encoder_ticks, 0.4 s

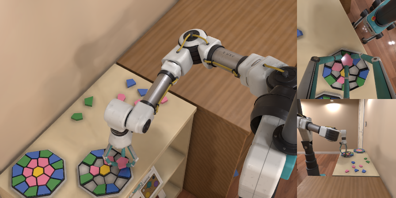R joints 73 29 -92 116 70 -87 -23, 479 -16 45, 0 0 -100, -35 94 0, 34, tips 0 -23 199, 21 12 199, -21 12 199. Torso joints 353. Base. Camera 54 676 1418, 26 -57 -78, -90 -43 1
2882,2379,998,3366,2844,1053,1787,34,0,-23,199,21,12,199,-21,12,199,353,0,0,2048

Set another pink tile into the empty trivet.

2882,2271,1001,3271,2845,1052,1891,20,0,-14,196,8,5,195,-7,3,194,354,0,0,2048
